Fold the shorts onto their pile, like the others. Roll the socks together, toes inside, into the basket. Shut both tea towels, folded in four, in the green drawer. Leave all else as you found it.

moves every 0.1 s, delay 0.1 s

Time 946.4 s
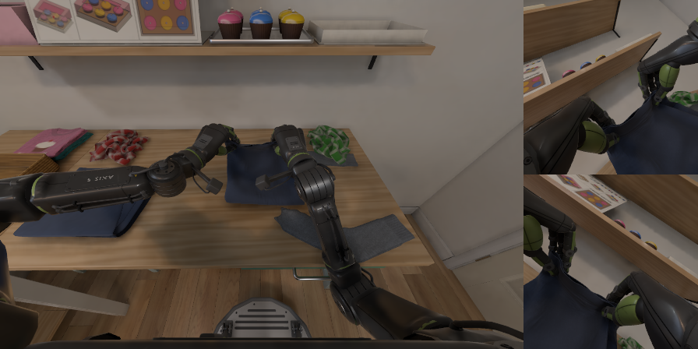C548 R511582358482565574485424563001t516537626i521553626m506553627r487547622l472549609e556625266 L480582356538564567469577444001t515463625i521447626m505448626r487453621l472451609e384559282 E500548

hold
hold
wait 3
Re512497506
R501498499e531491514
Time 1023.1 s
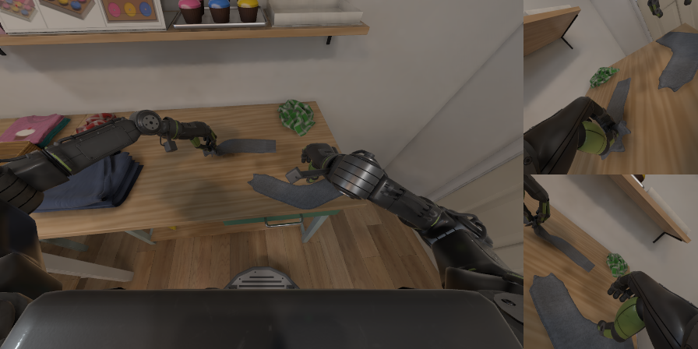C554 R536605326498598521493479597050t515515624i521579625m504579625r487580622l472581609e606597276 L453621364516598511421520442000t518457622i519440627m504444625r487451622l473449609e387567284 E500554

hold
hold
hold
hold
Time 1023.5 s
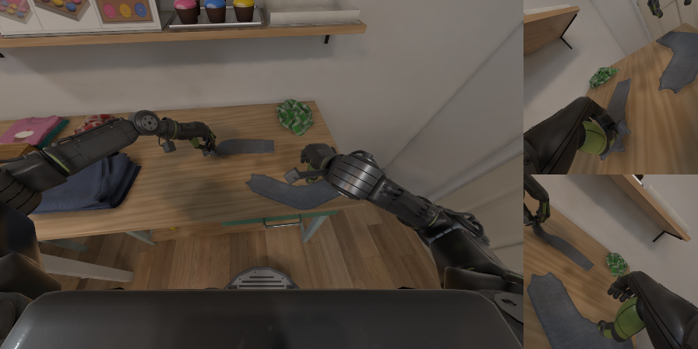C554 R534605326498598521493479598050t515515624i521579625m504579625r487580622l472581609e604598276 L451621364516598511421519442000t518457622i519440627m504444625r487451622l473449609e385567282 E500554

hold
hold
hold
hold
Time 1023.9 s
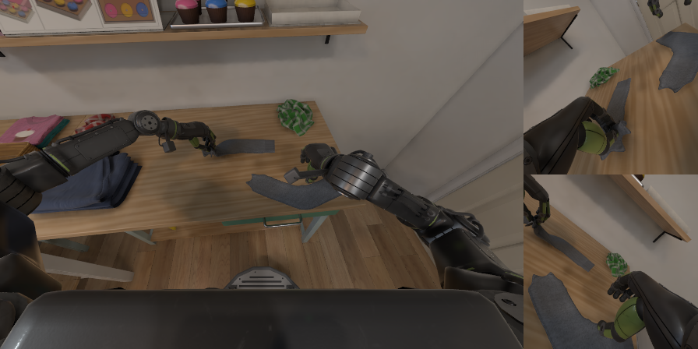C554 R534605326498598521493479598050t515515624i521579625m504579625r487580622l472581609e604598276 L451621364516598511421520442000t518457622i519440627m504444625r487451622l473449609e385567283 E500554

hold
R497501500500496500500t500492500i500507500m500507500r500507500l501505500 L504493502501499499500
R494503502499491500500 L508487505502498498500
R493503503499489499500 L510484507503498497500
